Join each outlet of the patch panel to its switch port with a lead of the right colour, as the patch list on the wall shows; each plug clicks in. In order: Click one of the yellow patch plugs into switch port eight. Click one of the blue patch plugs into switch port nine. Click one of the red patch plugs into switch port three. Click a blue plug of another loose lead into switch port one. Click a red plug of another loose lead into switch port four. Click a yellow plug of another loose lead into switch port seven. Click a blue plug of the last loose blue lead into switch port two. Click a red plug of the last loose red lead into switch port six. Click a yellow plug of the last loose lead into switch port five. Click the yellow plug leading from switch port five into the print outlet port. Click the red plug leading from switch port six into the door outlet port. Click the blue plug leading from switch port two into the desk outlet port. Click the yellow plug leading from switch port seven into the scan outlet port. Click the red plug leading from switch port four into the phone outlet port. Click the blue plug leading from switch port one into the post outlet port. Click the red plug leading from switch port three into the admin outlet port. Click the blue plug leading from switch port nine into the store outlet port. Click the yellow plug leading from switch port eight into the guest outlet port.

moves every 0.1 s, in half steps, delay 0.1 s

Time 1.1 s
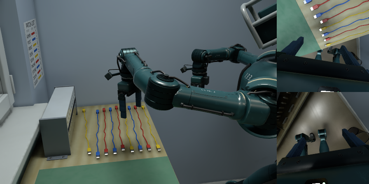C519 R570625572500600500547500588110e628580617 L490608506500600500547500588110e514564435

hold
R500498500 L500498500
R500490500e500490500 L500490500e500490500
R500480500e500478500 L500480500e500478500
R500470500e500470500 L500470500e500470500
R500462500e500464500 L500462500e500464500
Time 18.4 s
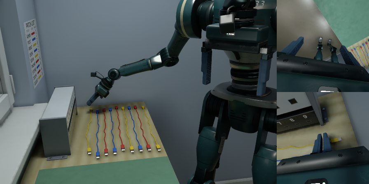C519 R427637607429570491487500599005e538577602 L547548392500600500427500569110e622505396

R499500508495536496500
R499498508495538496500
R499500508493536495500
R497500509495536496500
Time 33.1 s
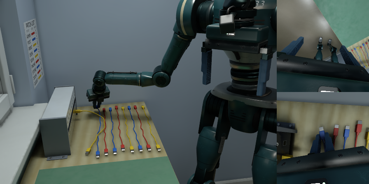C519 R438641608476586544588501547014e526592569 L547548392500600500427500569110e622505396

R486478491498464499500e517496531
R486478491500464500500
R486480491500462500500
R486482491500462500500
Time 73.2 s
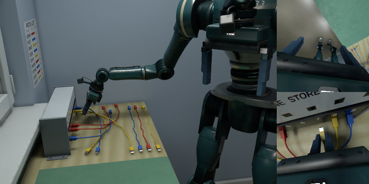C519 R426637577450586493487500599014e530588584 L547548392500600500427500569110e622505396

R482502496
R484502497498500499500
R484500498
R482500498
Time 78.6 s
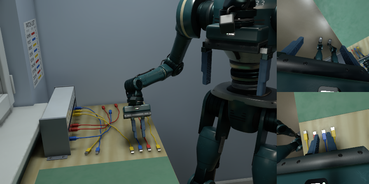C519 R496638508507587450401499483023e541586592 L547548392500600500427500569110e622505396

R500556500500508500500
R501544498
R500528500
R500514500
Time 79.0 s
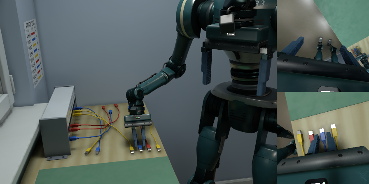C519 R496650508505587450401499488023e544588589 L547548392500600500427500569110e622505396

R500506500
hold
hold
R500500500500500500477
hold
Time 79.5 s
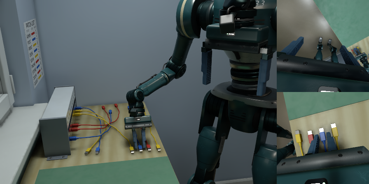C519 R496651508505587450401499488023e544588589 L547548392500600500427500569110e622505396

R500502500
hold
hold
hold
R488470504500506500500
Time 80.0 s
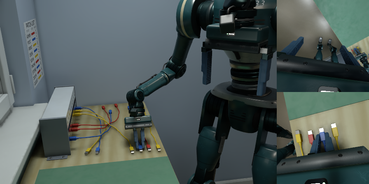C519 R496651508505586450401499488014e544588589 L547548392500600500427500569110e622505396

R474442508500512500500
R453442513500524500500e494498504
R432458518500534500500e494504494
R423466520500538500500e489506488
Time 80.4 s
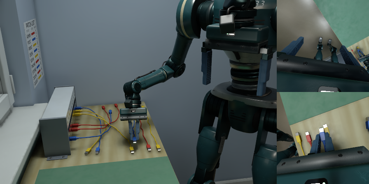C519 R488641510499586450400499501014e543587591 L547549392500600500427500569110e622505396

R423470520500538500500e486506485
R428476519500538500500
R433482517500538500500
R440488513500540500500
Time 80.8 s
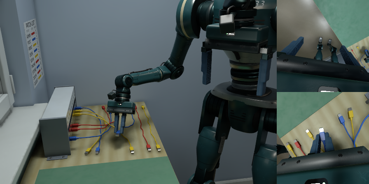C519 R472634514485586452404499529014e541589588 L547548392500600500427500569110e622505396

R445492512502540501500
R449494512502538501500
R450496510500538500500
R452500511500538500500
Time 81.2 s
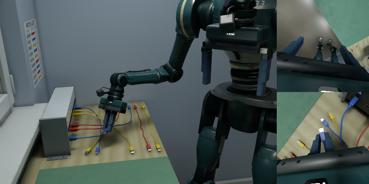C519 R462633517473586458415499552014e539591582 L547548392500600500427500569110e622505396

R452498511500538500500
R452496511500538500500
R452496511499538502500
R454498511501538503500
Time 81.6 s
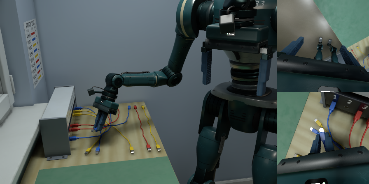C519 R451632519462586466433500574014e537594575 L547548392500600500427500569110e622505396

R454498511502540501500
R454500511500540500500
R457506513500538500500
R464518513500538500500
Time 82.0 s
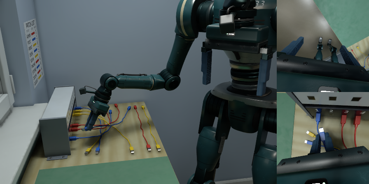C519 R440632522453586480461500592014e534595566 L547548392500600500427500569110e622505396

R468524512500536500500
R477524511500528500500
R484518509500520500500
R492510504500512500500
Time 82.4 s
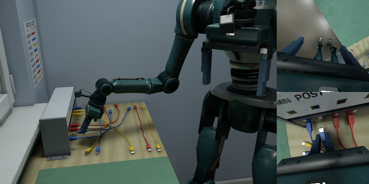C519 R434637525450586491484500599014e531596558 L547549392500600500427500569110e622505396

hold
hold
R492502499
R484504497501500503500
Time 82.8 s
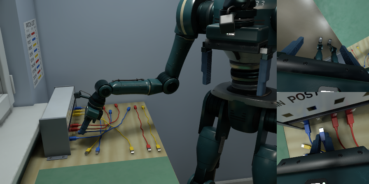C519 R433638525450586493487500599014e531596557 L547548392500600500427500569110e622505396

R482504496
R484502497
R484500498
R482500498
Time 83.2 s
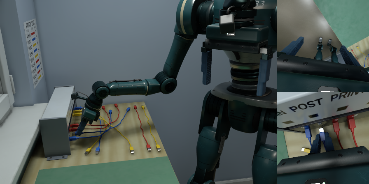C519 R430638524449586494488500599014e528596555 L547548392500600500427500569110e622505396

R480500497
R478500496
R477500494
R476500496
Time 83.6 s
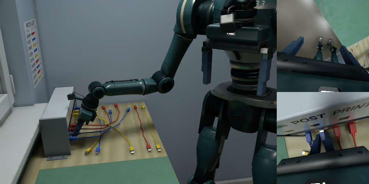C519 R426638524450586494488500599014e525594554 L547548393499600500427500569110e622505396

R476500496
hold
hold
R484500497
R494500498
